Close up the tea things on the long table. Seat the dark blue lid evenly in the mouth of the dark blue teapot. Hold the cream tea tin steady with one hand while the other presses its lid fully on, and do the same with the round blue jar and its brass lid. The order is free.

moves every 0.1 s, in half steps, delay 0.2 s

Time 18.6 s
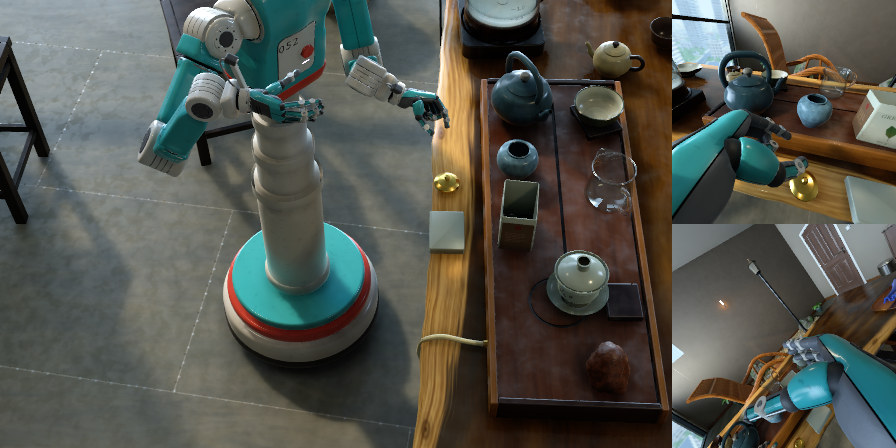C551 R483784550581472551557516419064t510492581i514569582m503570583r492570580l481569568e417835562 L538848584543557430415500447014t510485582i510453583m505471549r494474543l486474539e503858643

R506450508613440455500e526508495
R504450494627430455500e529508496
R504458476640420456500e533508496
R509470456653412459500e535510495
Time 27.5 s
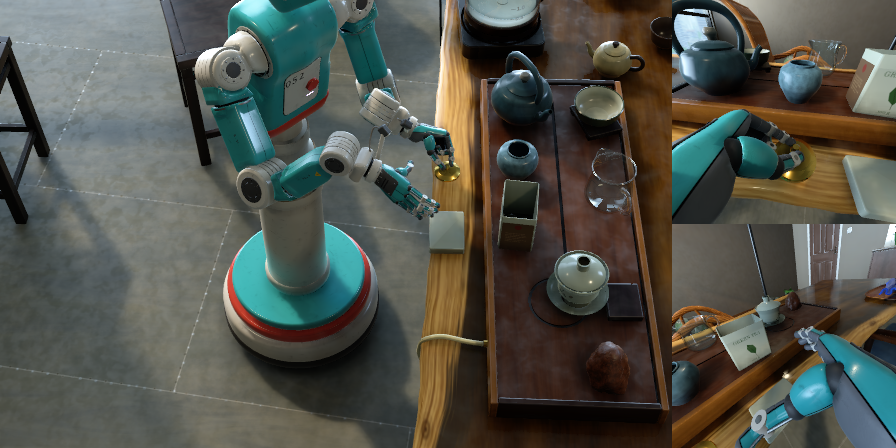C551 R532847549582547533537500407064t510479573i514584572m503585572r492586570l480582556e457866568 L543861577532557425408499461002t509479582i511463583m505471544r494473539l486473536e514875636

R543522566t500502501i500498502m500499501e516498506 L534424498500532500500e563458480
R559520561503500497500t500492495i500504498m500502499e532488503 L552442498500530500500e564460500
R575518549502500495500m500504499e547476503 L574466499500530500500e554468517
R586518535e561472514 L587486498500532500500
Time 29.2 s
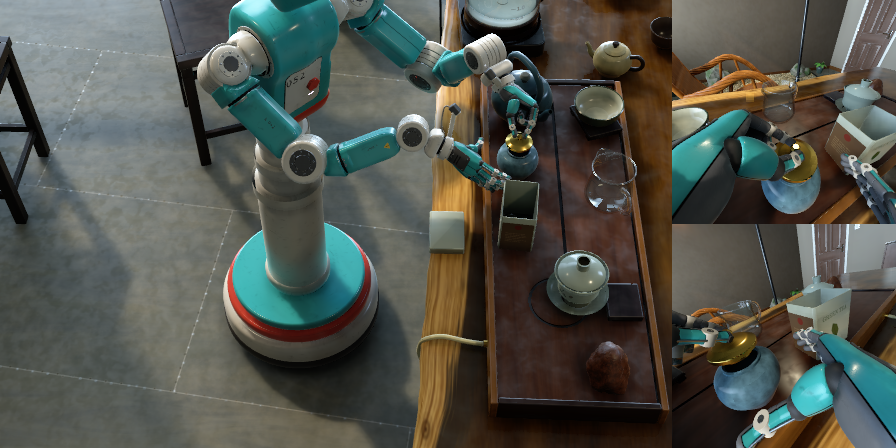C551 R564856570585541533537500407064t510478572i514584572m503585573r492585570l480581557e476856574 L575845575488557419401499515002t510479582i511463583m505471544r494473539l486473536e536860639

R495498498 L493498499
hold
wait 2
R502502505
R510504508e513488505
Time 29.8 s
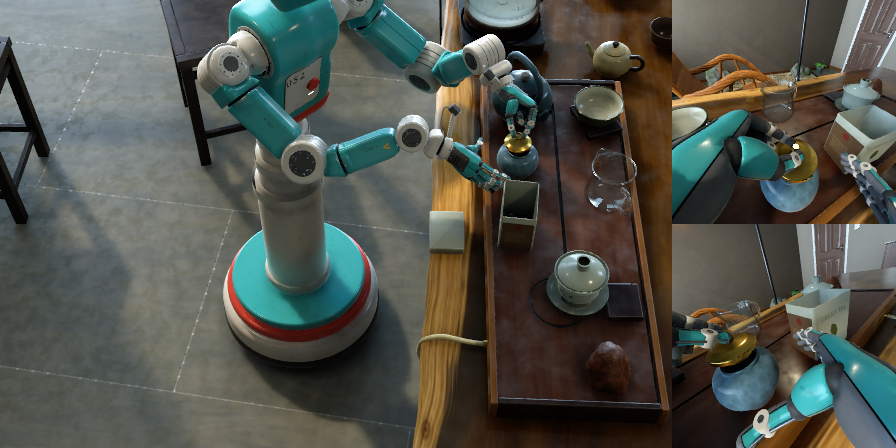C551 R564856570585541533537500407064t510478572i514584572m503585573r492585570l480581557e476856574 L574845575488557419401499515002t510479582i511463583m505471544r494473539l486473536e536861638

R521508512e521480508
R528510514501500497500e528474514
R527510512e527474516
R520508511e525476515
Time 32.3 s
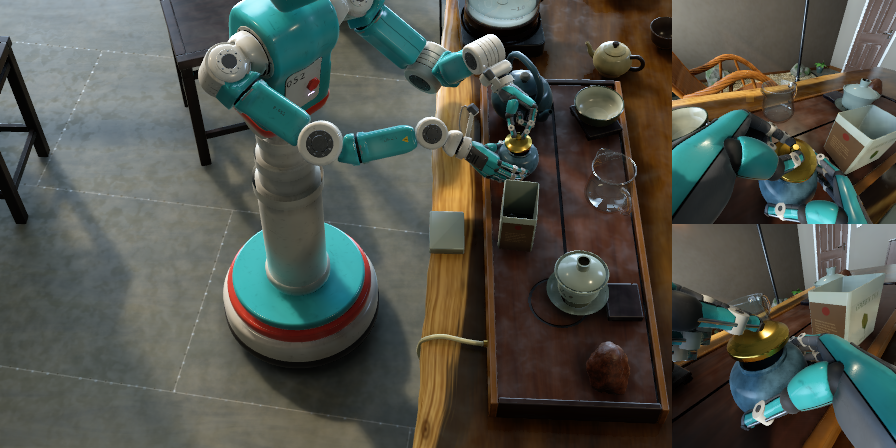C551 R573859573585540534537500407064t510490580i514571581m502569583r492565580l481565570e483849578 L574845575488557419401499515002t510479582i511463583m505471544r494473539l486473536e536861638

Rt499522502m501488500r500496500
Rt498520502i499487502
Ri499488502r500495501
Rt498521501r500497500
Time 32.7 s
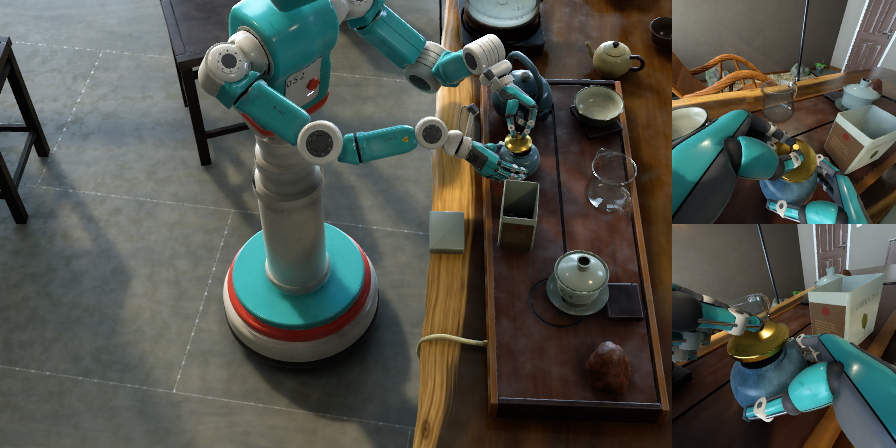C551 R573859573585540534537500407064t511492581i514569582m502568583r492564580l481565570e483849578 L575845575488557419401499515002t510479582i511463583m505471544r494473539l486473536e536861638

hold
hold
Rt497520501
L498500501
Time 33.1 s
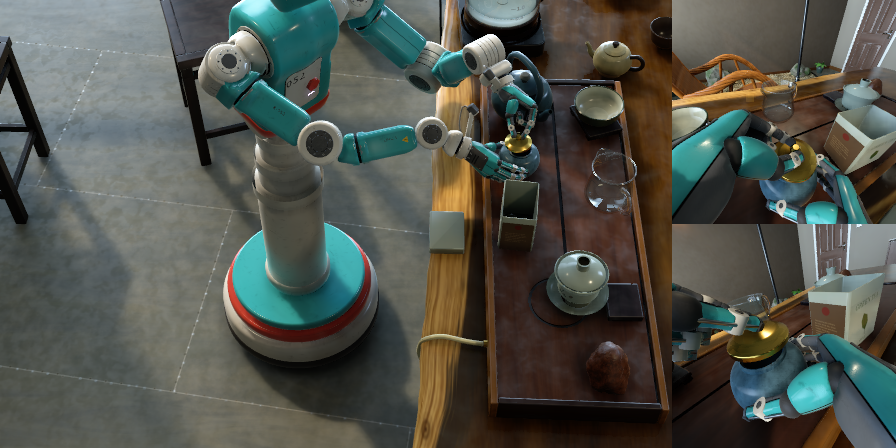C551 R573859573585540534537500407064t511493581i514569581m502569583r491564580l481565570e483849578 L574845575488557419401499515002t510479582i511463583m505471544r494473539l486473536e536861638

L500502500501500502500
Rt496519501r501498501 L503504501500500504500
L504506500
Rt495519501r501496501 L503508501499502503500
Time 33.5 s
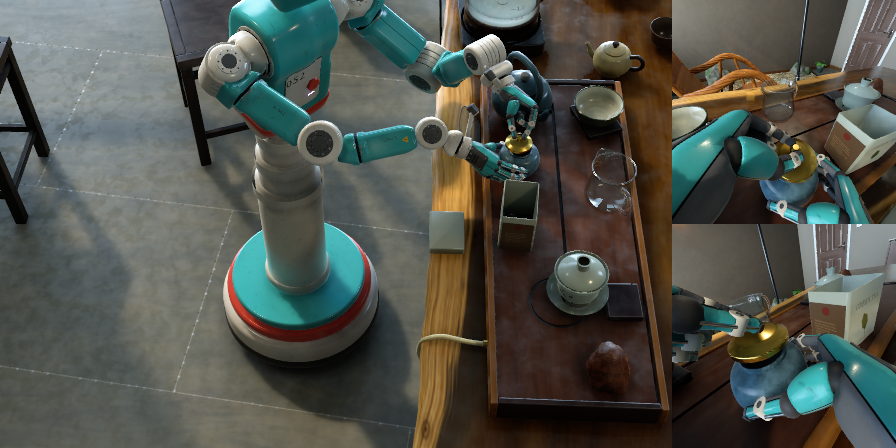C551 R573859573585540534537500407064t511493581i514569581m502569583r492565580l481565570e483849578 L575846575486557419401497515002t510479582i511463583m505471544r494473539l486473536e536861638

L500508500
L498508501
L496508502
L496508502
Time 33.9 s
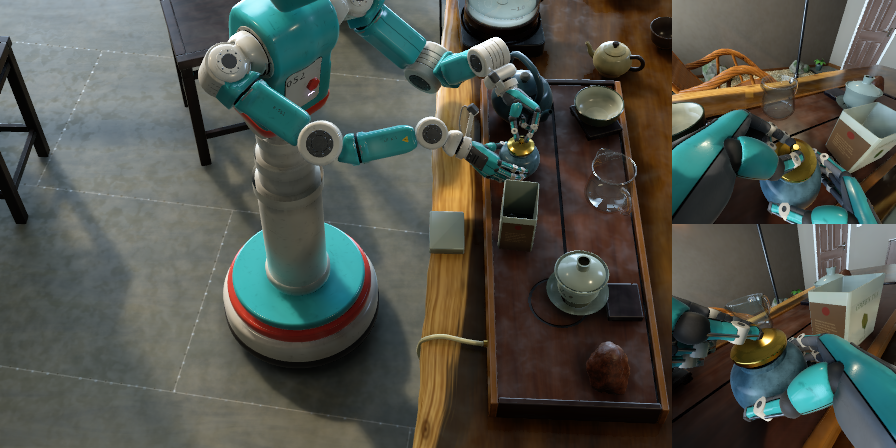C551 R573859573585540534537500407064t511493581i514569581m502569583r492564581l481565570e483849578 L576848575485556419401496516002t510479582i511463583m505471544r494473539l486473536e536861639

hold
Rt494518501 L498502501
hold
hold
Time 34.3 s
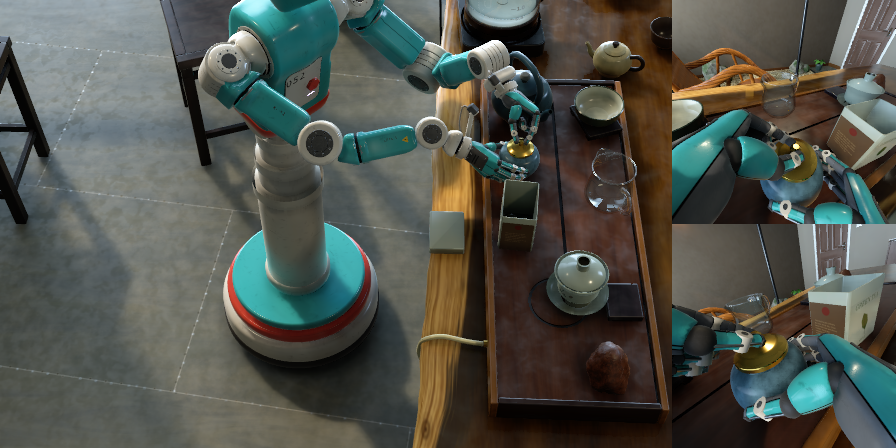C551 R573859573585540534537500407064t511493581i514569581m502569583r492564581l481565570e483849578 L576849575485556419401497516002t510479582i511463583m505471544r494473539l486473536e535862639

L496498500t501491497i501506498
hold
hold
hold
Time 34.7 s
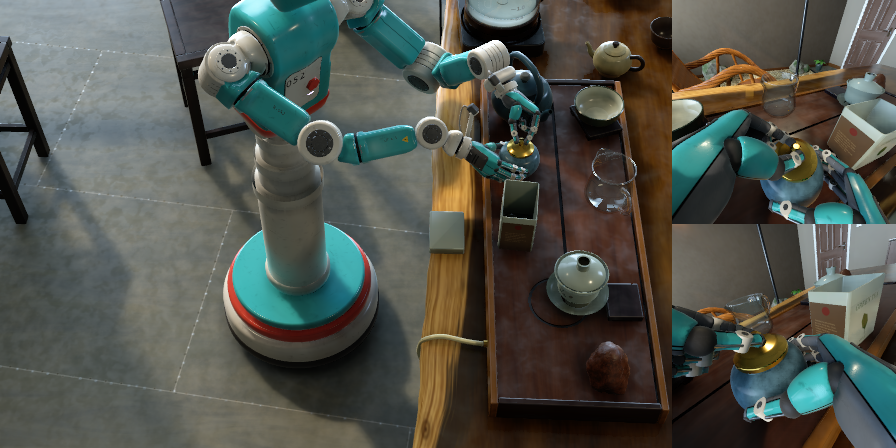C551 R573859573585540534537500407064t510493581i514569581m502569583r492564581l481565570e483849578 L576849575485557419401496516002t510479582i511463583m505471544r494473539l486473536e535862639

hold
hold
Rt493518501m502488501 L498502501t501487496i502511496m500500499
L498506501t501483494i503516493r499499499l500500499
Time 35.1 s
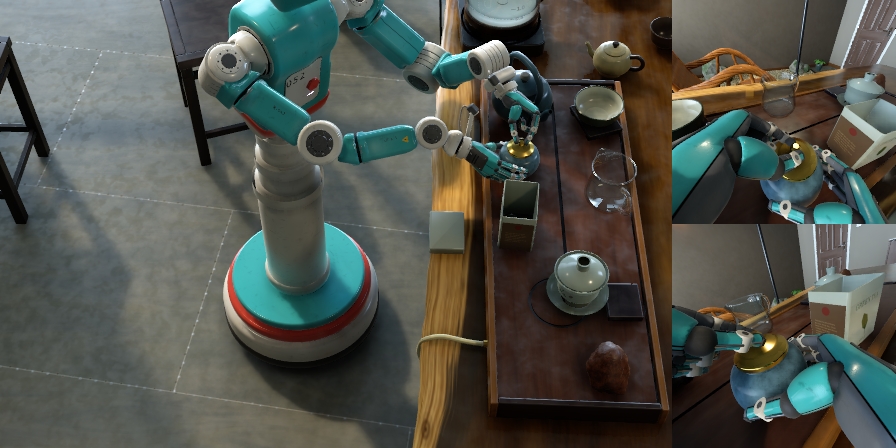C551 R573859573585540534537500407064t510493581i514569581m502569583r492564581l481565570e483849578 L576849575485557419401496516002t510479582i511463583m505471544r494473539l486473536e535862639

L497510499t501483493m500500498
L497512499r500500498
L496512500t500483493r500499498l500499499
L497512499
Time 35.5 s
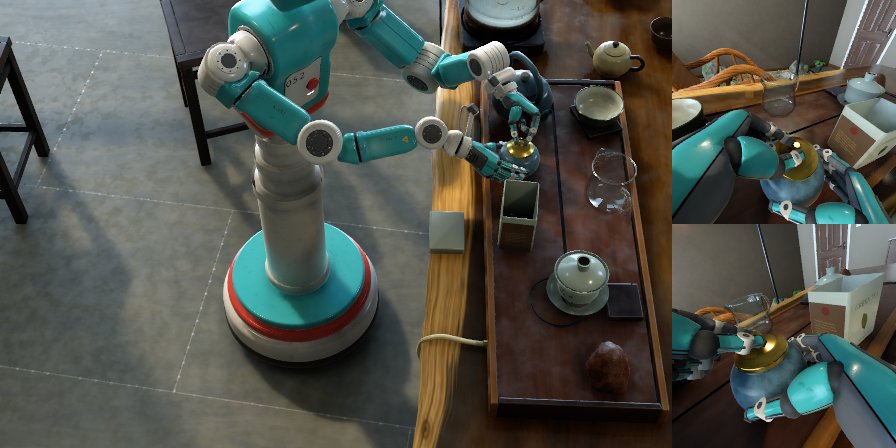C551 R573859573585540534537500407064t510493581i514569582m503569583r492564581l481565570e483849578 L576850575485556418401497516001t512479582i511464583m505471542r493472538l486473535e535862640

L497514499
L497516499
Rt493517501
L497516497
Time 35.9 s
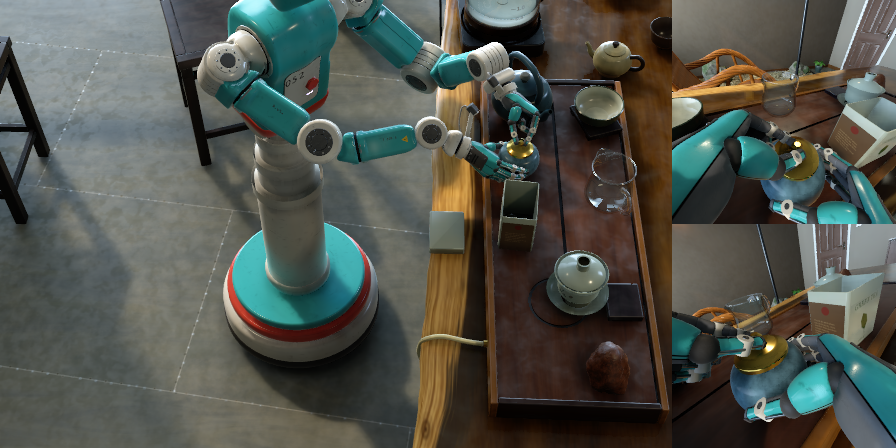C551 R573859573585540534537500407064t510493581i514569582m503569583r492564581l481565570e483849578 L576850575486556418401498516001t512479582i512464583m505471542r493471537l486472534e535863640

L497518497503500503500
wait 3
L498500501500500500500
hold
Rt494517501
hold
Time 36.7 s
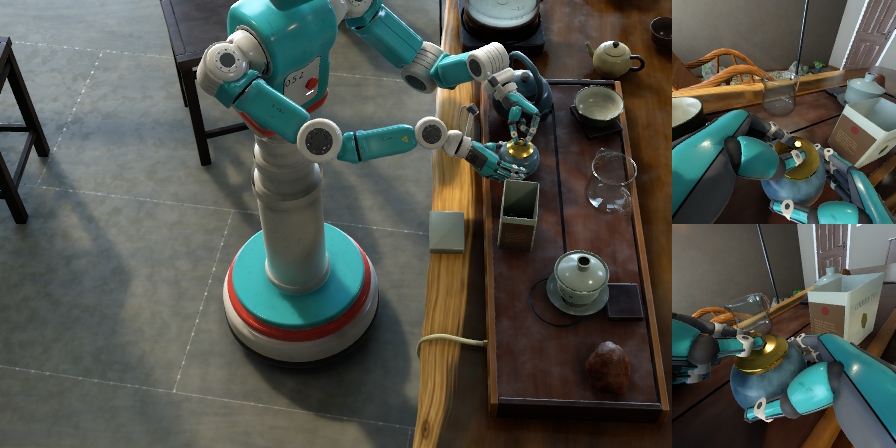C551 R573859573585540534537500407064t510492581i514569582m503568583r492564581l481565570e483849578 L576850575485555418401497516002t512479582i511464583m505471542r493471537l486472534e535863640

L496498502500500500500
hold
hold
hold
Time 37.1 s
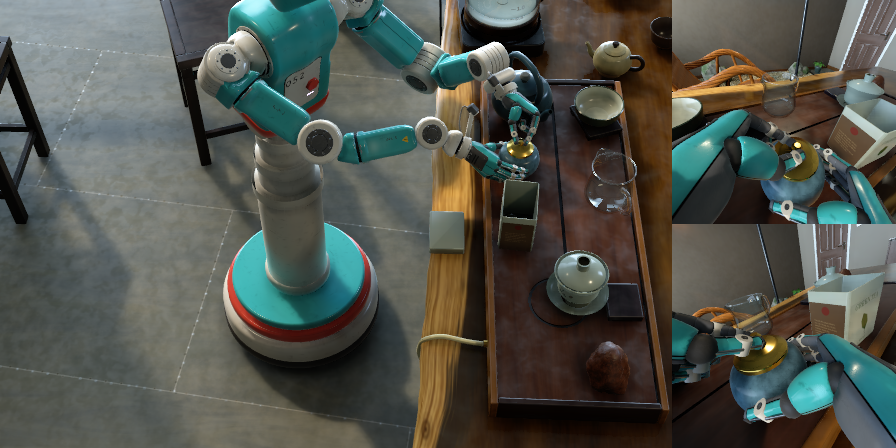C551 R573859573585540534537500407064t510492581i514569582m503568583r492564581l481565570e483849578 L576849575485555418401497516002t511479582i511464583m505471542r493471537l486472534e535863640

hold
L496498502
Rt495517501m500488500
Lt502483494i503516492m500499499
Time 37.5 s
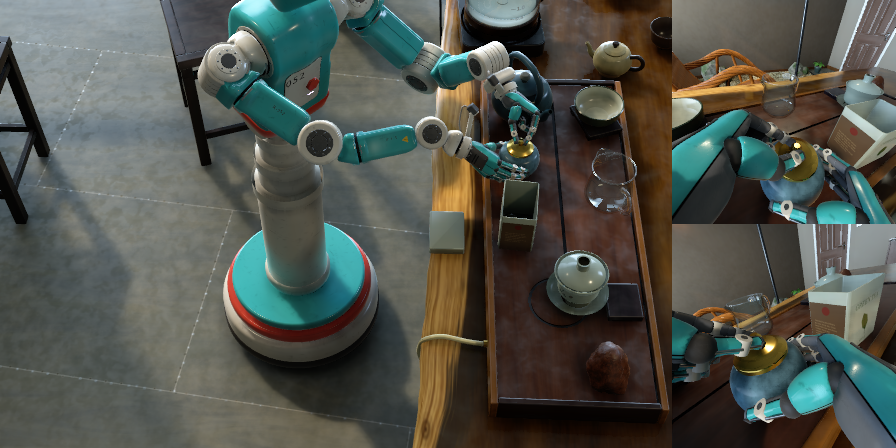C551 R573859573585540534537500407064t510492581i514569582m503568583r492564581l481565570e483849578 L576849576485555418401497516001t511479582i511464583m505471542r493471537l486472534e535863640

hold
Rt497511502i499493502m501493501r500497500 L497502499t501489497i502511496
Rt499503500i500498500m500498500r500499500 L497512499503500501500t500497499i500503499m500501501
Rt500499500i500501500m500502500r500502500l500501499 L497518497505498502500t499501500i499498500
Rt500497499i500503499m500504498r500503500l500503498 L497516497t498503500i499496500
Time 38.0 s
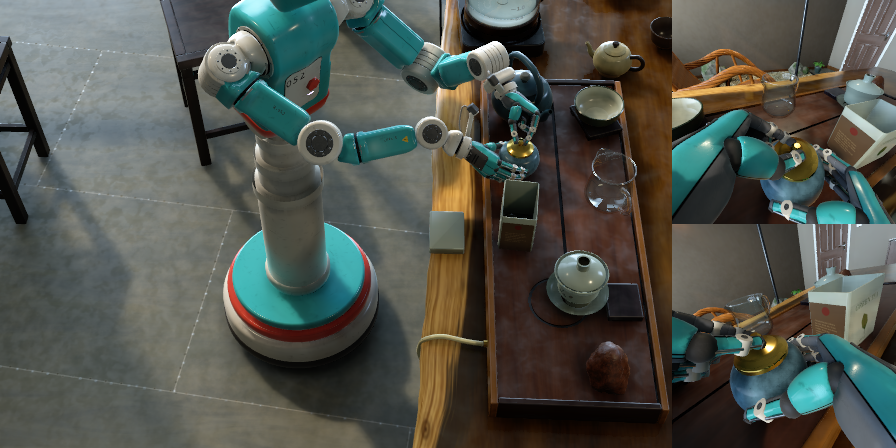C551 R573859573585540534537500407064t510492581i514569581m502569583r492564581l481565570e483849578 L576850576486555418401497516003t512480582i512464583m505471542r493471537l486472534e535863640

Rt500494498i500506498m501507497r500509498l500506496 Lt499506500i499491500m500500501r500500501
Rt500489494i500515490m501514490r500514494l499513490 Lt498508500i498487500m500500503r500502502l500501502
Rt500489493i500512492m500512492r500515492l499512491 Lt496509499i496485500m500500504r500503503l501502503
Ri500507494m500507495 Lt495509499i496484501m500500505r500501502l500501503
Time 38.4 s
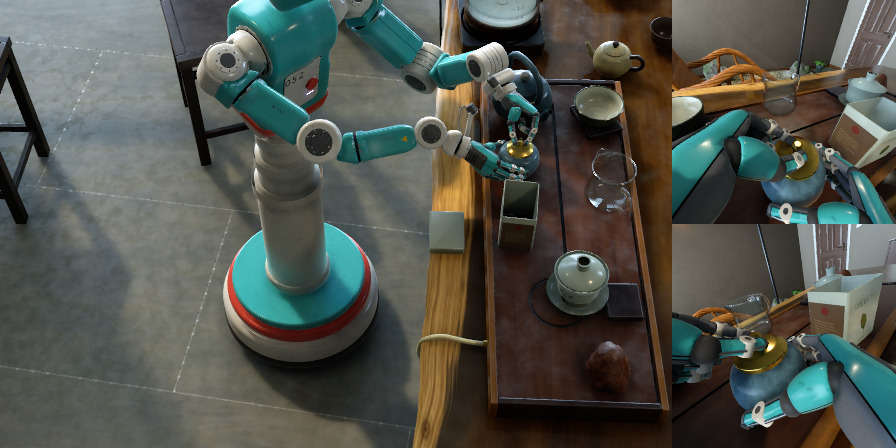C551 R573859573585540533537500407064t510483577i514580576m503580577r492576577l481572565e483849578 L576850575486556418401497515006t514483582i513462580m505471544r493472538l486473535e535863640

Ri500501499r500505496l500504496 Lt494509500i495484502r500500502l500500501
Rt499500499 Lt494505500i495485502m499500503r500500504l500500503
Rr500501499 Lt497496500i498496502
Rl499503498 Lt498489499i499505500m500500499r500500501l501500501
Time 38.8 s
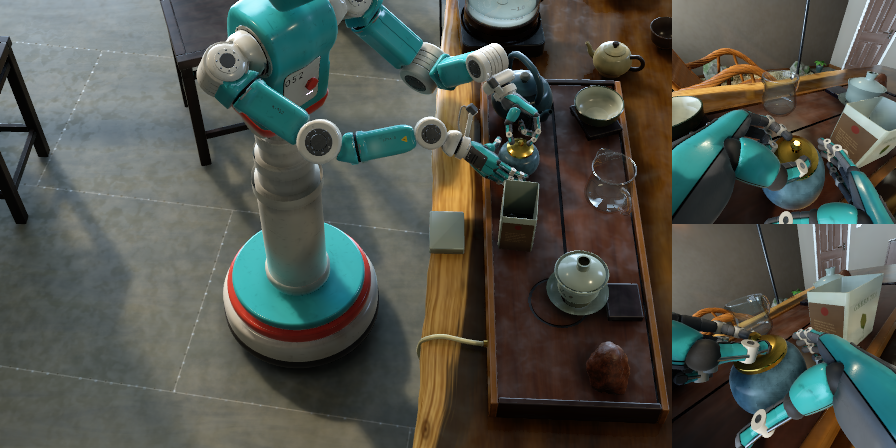C551 R573859573585540533537500407064t510478573i514583573m503584574r492583572l482576562e483849578 L576850575486556418401497515015t513488581i512455581m504471548r493473541l486474537e535863640

L497514499t499483497i500512498m500500498r500500498l500500498
Rt501500500l499503497 Ll501500498
Lt498488496i499512497m500500498r500500498
Rl500502498 L495510498t498488496m500500498r500500498l500500498
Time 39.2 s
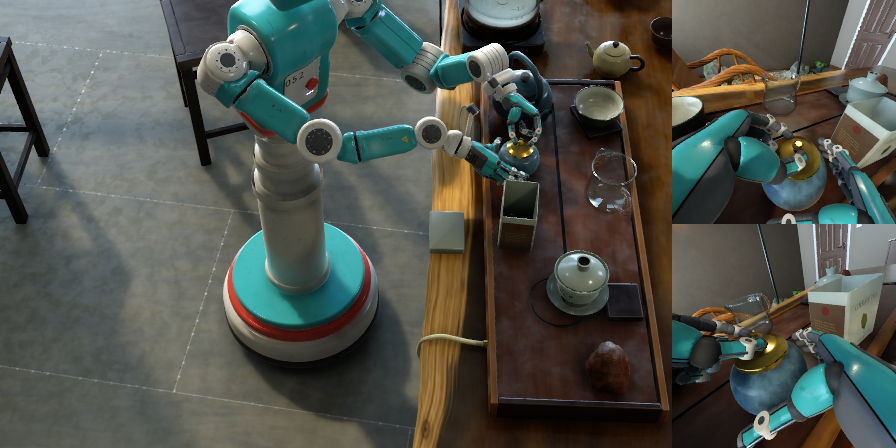C551 R573859574585540534537500407064t510479573i514583573m503584574r492583572l480579559e483849578 L576851576487556418401497515007t514481581i514456582m504471547r494474541l486474537e535863640

L495506498m500500498
Re501492493 L496504500t498489497m500500498r500500498
L497496499t498491498i498510498m500500498l500500498
R496496500 L497482497t498495499i498504499m500500498r500499498
R491496500 L494468487502502499500t497500500i498498501m500500498r500499499l500499499
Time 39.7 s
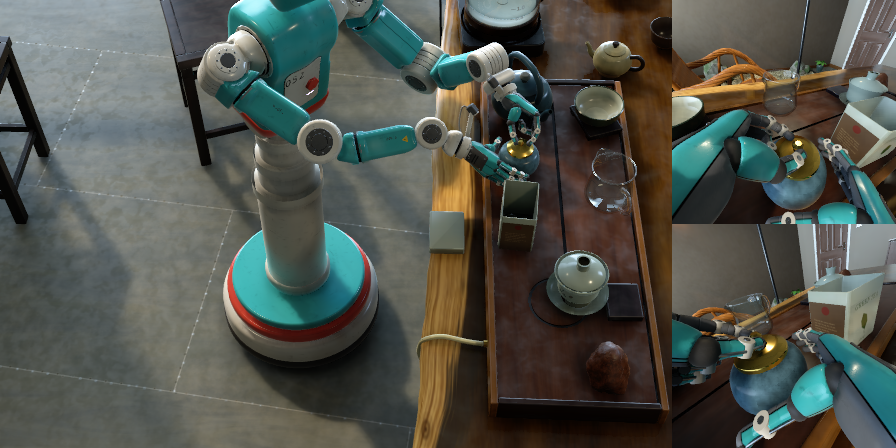C551 R573860573585540533537500407064t510479573i514583573m503584574r492583572l480580558e483848577 L576850576486556419401497515003t513479581i513460581m504471545r494474539l486474535e535862639

R480492496e489496481 L490456469505502496500t499499500i499500500m500500499l500499500
R468488493 L488456450508500494500t499504501i499496501m500500501r500500501l500500501
R453484484 L485464430514500492500t499508501i499492501m500500506r500501505l500501505
R436484476501496502500 L484472417516500491500
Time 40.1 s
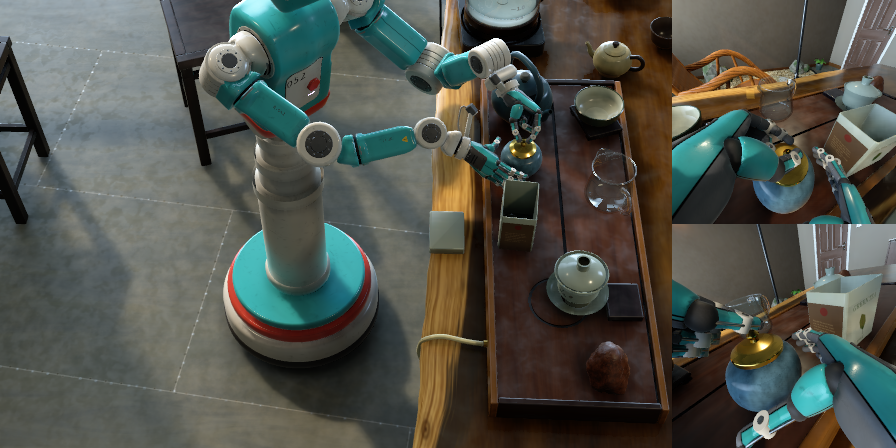C551 R571859572585540533537500407064t510479573i514583573m503584574r492583572l480580558e480849573 L576844571486559420401498515001t511477581i511460581m504471543r494473538l486473534e537856633

R421484468499490503500 L483476411517500488500
R412488461497486503500 L484478413515500489500r500500502e493426437
R408492456495480504500 L486480421515500489500m500500501e488422444
R407496455495476504500 L490482434512500492500
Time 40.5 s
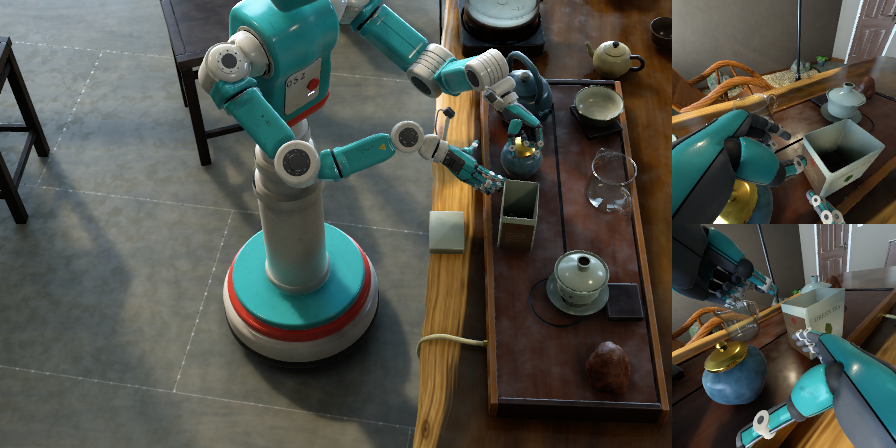C551 R557856566583542537541500409064t510479573i514583573m503584574r492583572l480580558e466851561 L573839553490569428401503516013t510485582i510453582m504471548r494474543l486474539e536843619

R403500452496476506500e402460450 L490488454508500494500
R406502453496476506500e407446459 L490494474506500495500
R417502452496478506500 L494498492
R426502453496478506500
